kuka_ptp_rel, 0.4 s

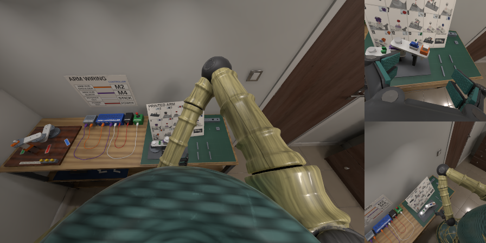R joints 96 -11 47 137 50 106 170, 408 56 192, 74 -18 -65, -23 -97 0, 112. Torso joints 843. Head 4 52. Camera 125 5 883, 61 4 -79, 7 -100 0

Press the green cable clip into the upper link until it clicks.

END
